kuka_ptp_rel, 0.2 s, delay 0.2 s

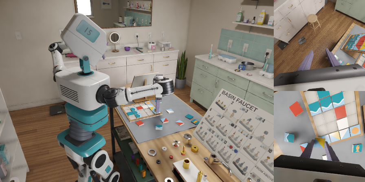R joints 110 52 -120 97 -79 75 99, 479 -301 67, 0 0 -100, 85 53 0, 46. L joints 137 55 -102 101 95 -96 57, 503 321 370, 48 13 -87, 26 -97 0, 55. Torso joints 374. Base. Camera -624 -900 850, 72 52 -45, 59 -81 1

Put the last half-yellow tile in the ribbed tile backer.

R: PTP_REL {A1 0.16, A2 -1.55, A3 -1.27, A4 2.35, A5 -0.96, A6 -1.73, A7 -4.49}
R: GRIP(36.4)
L: PTP_REL {A1 0.06, A2 0.02, A3 0.03, A4 -0.01, A5 0.03, A6 -0.06, A7 -0.02}
